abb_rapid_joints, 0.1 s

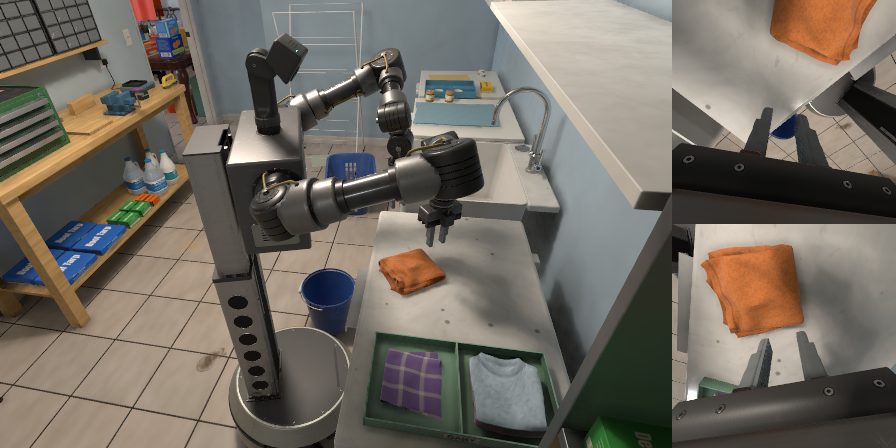R joints 111 18 -111 108 -70 16 72, 486 -133 998, -1 0 -100, 95 30 -1, 31. L joints 113 8 -105 118 -69 15 127, 416 52 1015, 1 0 -100, -95 -30 -1, 28. Torso joints 740. Base. Camera 148 -1001 1713, 5 81 -58, 99 -9 -4
T_ROB_R: MoveAbsJ [111.1,18.0,-110.8,108.3,-70.4,15.6,71.6], vmax, fine, tool0;
T_ROB_R: g_MoveTo 31.2;
T_ROB_L: MoveAbsJ [113.3,8.0,-104.5,117.9,-69.4,14.9,127.2], vmax, fine, tool0;
T_ROB_L: g_MoveTo 28.3;
Set_torso [740.3];
Set_base [0.0,0.0,0.0];

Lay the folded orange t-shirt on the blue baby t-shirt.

T_ROB_R: MoveAbsJ [107.3,13.3,-111.9,102.3,-69.7,14.9,70.5], vmax, fine, tool0;
T_ROB_L: MoveAbsJ [113.4,7.9,-104.4,118.0,-69.4,14.9,127.4], vmax, fine, tool0;
